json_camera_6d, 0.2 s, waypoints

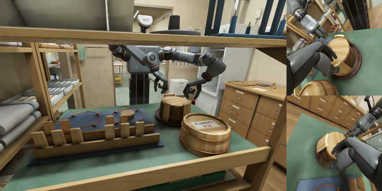R 111 -36 900, -19 91 36, 95 26 -16, 29, tips 17 24 124, 26 70 125, 6 69 124, -13 41 67. L 308 7 824, -5 95 31, 93 16 -34, 28, tips 16 -25 123, 26 -69 125, 6 -69 125, -13 -40 67. Base. Camera 1227, 1 -95 -32
{"right": {"position": [0.111, -0.036, 0.900], "rotation": [0.239, -0.313, 0.919, 0.953, 0.257, -0.161], "gripper": 0.029, "thumb": [0.017, 0.024, 0.124], "index": [0.026, 0.070, 0.125], "middle": [0.006, 0.069, 0.124], "ring": [-0.013, 0.041, 0.067]}, "left": {"position": [0.308, 0.007, 0.824], "rotation": [0.372, -0.276, 0.886, 0.927, 0.157, -0.340], "gripper": 0.028, "thumb": [0.016, -0.025, 0.123], "index": [0.026, -0.069, 0.125], "middle": [0.006, -0.069, 0.125], "ring": [-0.013, -0.040, 0.067]}, "base": [0.000, 0.000, 0.000]}

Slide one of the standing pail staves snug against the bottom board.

{"right": {"position": [0.135, -0.039, 0.912], "rotation": [0.498, -0.280, 0.821, 0.856, 0.312, -0.413], "gripper": 0.029, "thumb": [0.017, 0.025, 0.124], "index": [0.026, 0.070, 0.125], "middle": [0.006, 0.070, 0.124], "ring": [-0.013, 0.041, 0.067]}, "left": {"position": [0.310, 0.004, 0.821], "rotation": [0.372, -0.276, 0.886, 0.927, 0.156, -0.341], "gripper": 0.029, "thumb": [0.016, -0.024, 0.123], "index": [0.026, -0.070, 0.125], "middle": [0.006, -0.070, 0.125], "ring": [-0.013, -0.040, 0.066]}, "base": [0.000, 0.000, 0.000]}
